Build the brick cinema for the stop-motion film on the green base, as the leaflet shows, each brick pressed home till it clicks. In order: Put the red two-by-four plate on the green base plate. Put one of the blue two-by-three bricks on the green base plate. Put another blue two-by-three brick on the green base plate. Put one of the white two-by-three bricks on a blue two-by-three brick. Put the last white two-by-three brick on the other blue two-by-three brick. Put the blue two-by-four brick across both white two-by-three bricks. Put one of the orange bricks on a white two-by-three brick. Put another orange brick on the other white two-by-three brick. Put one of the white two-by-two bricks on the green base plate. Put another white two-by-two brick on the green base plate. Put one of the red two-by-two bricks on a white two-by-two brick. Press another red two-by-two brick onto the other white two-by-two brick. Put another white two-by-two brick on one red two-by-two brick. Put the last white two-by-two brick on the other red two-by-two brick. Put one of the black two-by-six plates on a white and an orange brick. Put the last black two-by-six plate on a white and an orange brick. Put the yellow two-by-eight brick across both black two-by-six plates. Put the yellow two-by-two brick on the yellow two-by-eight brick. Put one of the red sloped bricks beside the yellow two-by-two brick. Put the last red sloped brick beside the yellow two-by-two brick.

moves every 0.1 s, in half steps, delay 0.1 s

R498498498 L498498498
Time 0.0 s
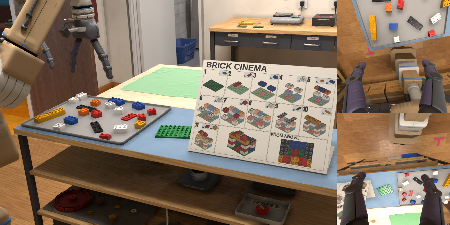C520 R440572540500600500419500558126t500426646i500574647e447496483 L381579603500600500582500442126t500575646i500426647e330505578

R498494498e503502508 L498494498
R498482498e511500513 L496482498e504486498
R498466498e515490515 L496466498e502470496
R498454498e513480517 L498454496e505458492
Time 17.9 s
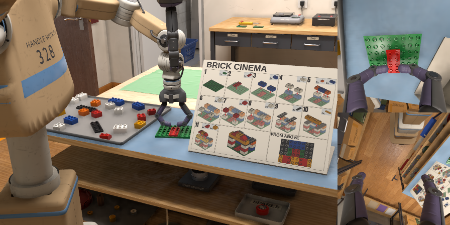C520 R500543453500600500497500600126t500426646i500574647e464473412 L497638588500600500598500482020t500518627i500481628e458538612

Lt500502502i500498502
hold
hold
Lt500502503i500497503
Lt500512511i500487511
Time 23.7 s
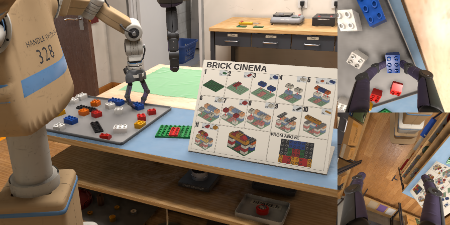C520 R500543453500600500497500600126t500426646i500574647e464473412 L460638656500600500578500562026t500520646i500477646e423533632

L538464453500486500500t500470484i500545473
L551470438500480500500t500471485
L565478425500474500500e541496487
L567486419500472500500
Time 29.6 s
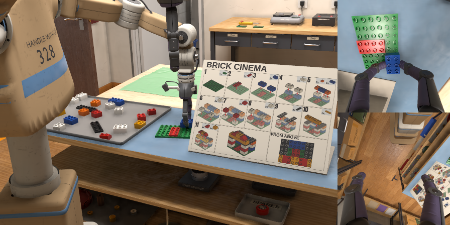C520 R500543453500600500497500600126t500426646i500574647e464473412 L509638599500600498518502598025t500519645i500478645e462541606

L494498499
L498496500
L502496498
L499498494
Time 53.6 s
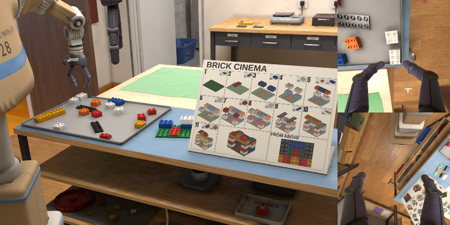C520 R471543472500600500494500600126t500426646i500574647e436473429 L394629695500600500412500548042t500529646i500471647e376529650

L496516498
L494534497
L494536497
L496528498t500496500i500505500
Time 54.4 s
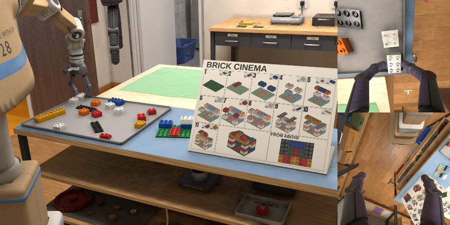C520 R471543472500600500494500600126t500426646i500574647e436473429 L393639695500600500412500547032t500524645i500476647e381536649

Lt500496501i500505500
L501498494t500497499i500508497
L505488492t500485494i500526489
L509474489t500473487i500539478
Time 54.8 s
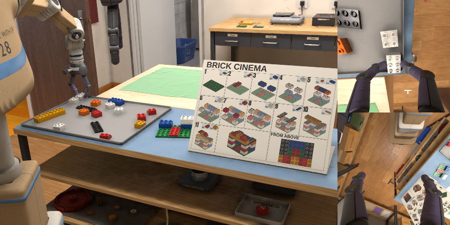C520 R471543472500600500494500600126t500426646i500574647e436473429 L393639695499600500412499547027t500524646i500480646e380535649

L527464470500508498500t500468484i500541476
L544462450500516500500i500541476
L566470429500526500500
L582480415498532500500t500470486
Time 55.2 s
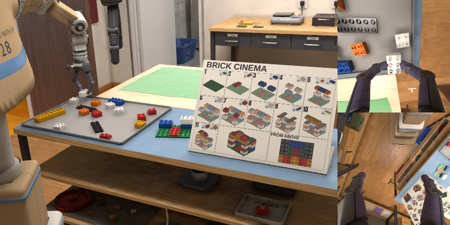C520 R470543471500600500494500600126t500426646i500574647e436473429 L403632686500600501418500557025t500521645i500480646e376528650

L588486407498534500500
L590490407500534500500
L592490408500536500500
L592492408498536500500
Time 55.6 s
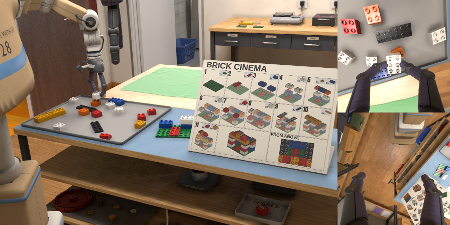C520 R471543472500600500494500600126t500426646i500574647e436473429 L423630667500600501435500576025t500521645i500480646e381529649

L590492407498536500500
L590490407500534500500e578514485
L588490407500534500500
L590490407500534500500
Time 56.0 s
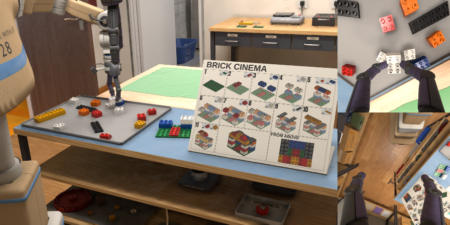C520 R471543472500600500494500600126t500426646i500574647e436473429 L443629647500600500457500590025t500521645i500480646e396532646

L590492407498534500500
L590492407498536500500
L590490407500536500500
L590490407502534500500
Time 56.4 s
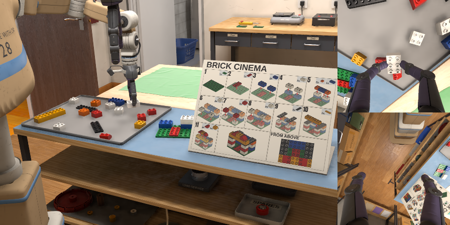C520 R471543472500600500494500600126t500426646i500574647e436473429 L462628628500600500482500598025t500521645i500480646e415535637

L590490405500536500500
L586494411500534498500
L581496417500532498500
L566502429502526498500
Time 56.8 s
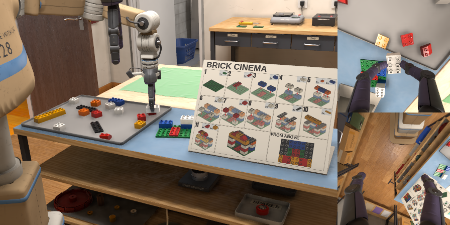C520 R471543472500600500494500600126t500426646i500574647e436473429 L482628609499600499507501600025t500521645i500480646e434536618

L547510448500518498500
L525516470500510498500
L509518489
L500516496
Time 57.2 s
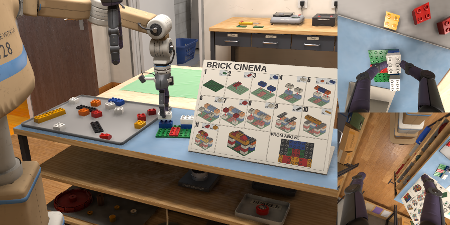C520 R471543471500600500494500600126t500426646i500574647e436473429 L489631602500600499517501599025t500521645i500480646e440538606

L496510498
hold
L494498499
hold
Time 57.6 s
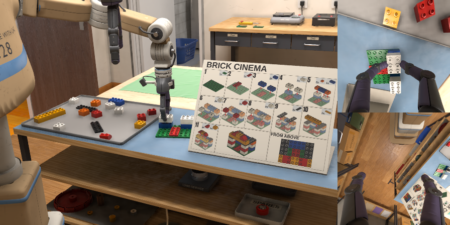C520 R471543471500600500494500600126t500426646i500574647e436473429 L489633602500600500517500599025t500521645i500480646e441540605

hold
L496496498
hold
hold
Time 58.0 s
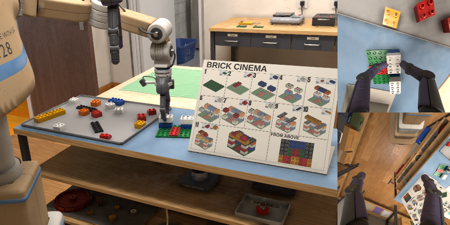C520 R471543472500600500494500600126t500426646i500574647e436473429 L490633602500600500516500599025t500521645i500480646e441540605

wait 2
L492496499
L490496501
L490496499
hold
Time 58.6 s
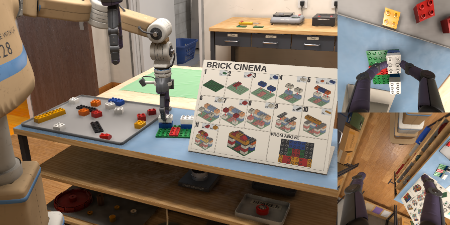C520 R471543472500600500494500600126t500426646i500574647e436473429 L489633602500600500516500599025t500521645i500480646e440540606

hold
hold
L496496498502500500500
L496496496504500500500
L494496496504500500500
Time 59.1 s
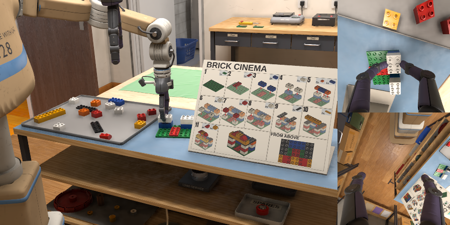C520 R471543472500600500494500600126t500426646i500574647e436473429 L489633602500600500516500599025t500521645i500480646e440540605

L492496499
L494496501
L498498502
L498498496
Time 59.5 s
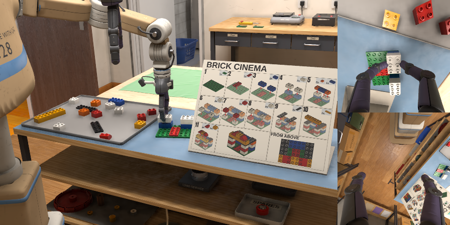C520 R471543472500600500494500600126t500426646i500574647e436473429 L489633602500600502516498599025t500521645i500480646e440540605

L497498492
hold
L494502499
L494512501
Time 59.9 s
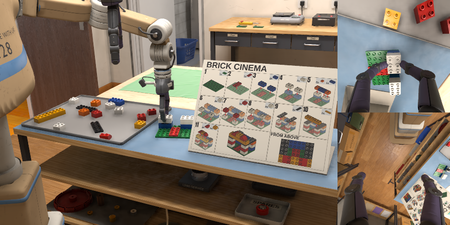C520 R471543471500600500494500600126t500426646i500574647e436473429 L489633602500600502516498599025t500521645i500480646e441540605

L494522501
L492522501
hold
hold
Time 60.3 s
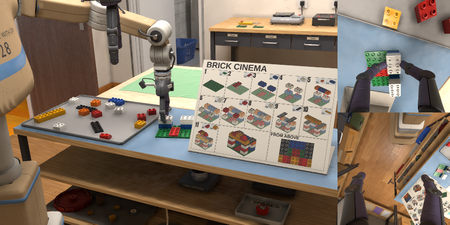C520 R470543471500600500494500600126t500426646i500574647e436473430 L489635602500600502516498599024t500521644i500480645e441541603

hold
hold
L492508501t500478491i500534484
L492500501t500492497i500513496
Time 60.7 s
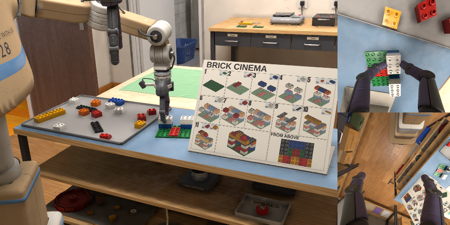C520 R470544471500600500494500600126t500426646i500574647e436473430 L489635602500600502516498599025t500521645i500480645e441541603

L494498501t500501500i500499500
L492494501t500503500i500497500
L490478501t500505500i500496500
L487462507t500507501i500494501
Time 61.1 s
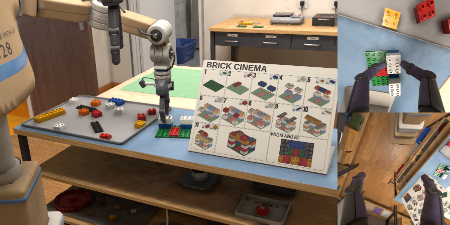C520 R471543472500600500494500600126t500426646i500574647e436473429 L489633602500600502516498599032t500524645i500476646e440540606

L472452522500504500500t500505501
L454454542500508500500t500501501i500498501e470462568
L432468566500510502500
L416484585498512502500i500501500
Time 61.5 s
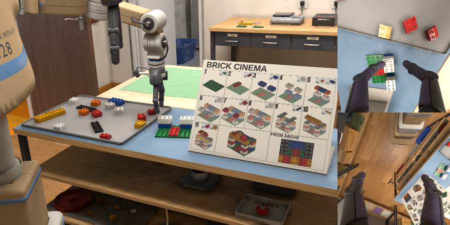C520 R471543471500600500494500600126t500426646i500574647e436473429 L480625611500600502521498598039t500528646i500472647e432532621

L412496591498512502500
L410500595498512502500
L410502593500514500500
L410504591500514500500
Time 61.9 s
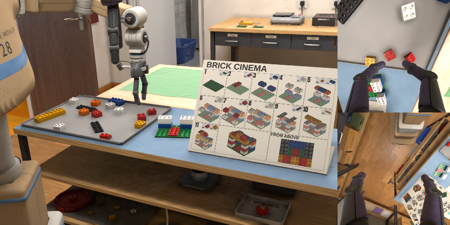C520 R471543472500600500494500600126t500426646i500574647e436473429 L462625632500600501530499595038t500528646i500473647e414531638

L410504591500512500500
L410502593500512502500
L414502591500514502500
L412502593500514500500
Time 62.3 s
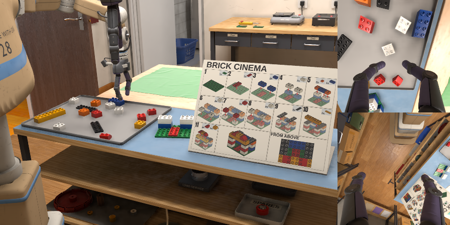C520 R470543472500600500494500600126t500426646i500574647e436473429 L443626652500600501540499592038t500528646i500473647e396529646

L414502589500512500500
L414502589500512500500
L414502589500512500500
L419502581500512500500
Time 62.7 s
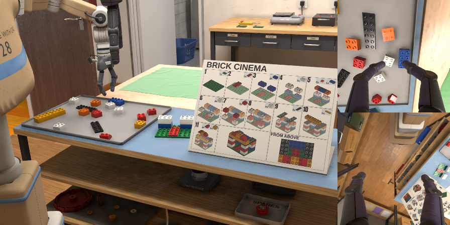C520 R470543472500600500494500600126t500426646i500574647e436473429 L425628671500600500548500588038t500528646i500473647e384529649

L432500568500510500500
L449500552502508500500
L467498531
L480498518
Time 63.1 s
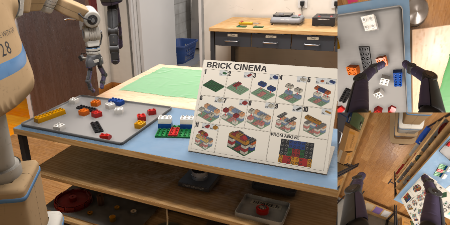C520 R471543472500600500494500600126t500426646i500574647e436473429 L413628684500600500553500585038t500528646i500473647e381529649

L492496505
hold
hold
hold
hold
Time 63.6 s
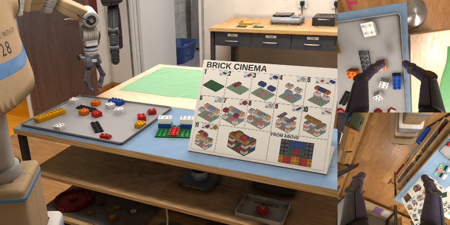C520 R471543472500600500494500600126t500426646i500574647e436473429 L412628685500600500553500585038t500528646i500473647e381529649

hold
L500498496
hold
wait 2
B503498500
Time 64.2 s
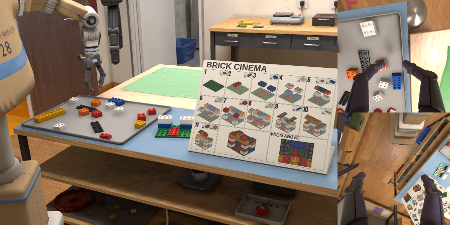C520 R471543472500600500494500600126t500426646i500574647e436473429 L413629685500600500553500585038t500528646i500473647e382529649

B510493500
B520487500
B529481500
B533478500
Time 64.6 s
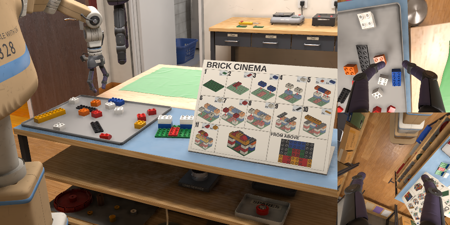C520 R478543467500600500494500600126t500426646i500574647e445473424 L421629680500600500553500585038t500528646i500473647e390529645

B533478500
B530481500
B521486500
B511492500
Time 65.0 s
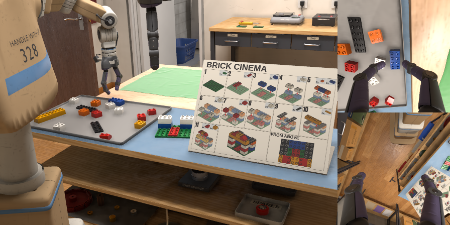C520 R492544459500600500494500600126t500426646i500574647e457473417 L434629673500600500553500585038t500528646i500473647e402529637

hold
hold
hold
hold
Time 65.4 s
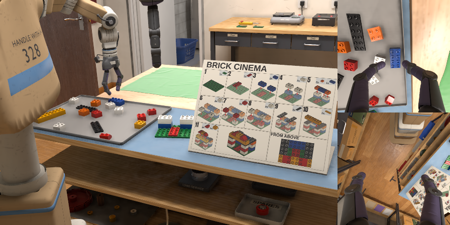C520 R491543460500600500494500600126t500426646i500574647e457473417 L433629673500600500553500585038t500528646i500473647e403529637

hold
hold
hold
L496496498
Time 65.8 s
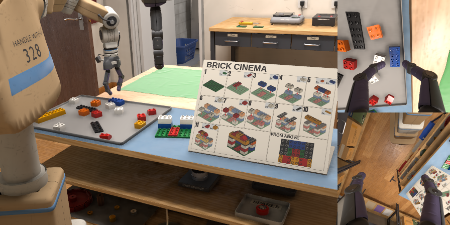C520 R492543459500600500494500600126t500426646i500574647e458473417 L434629672500600500553500585038t500528646i500473647e403529637

hold
hold
L500512498
L502530500
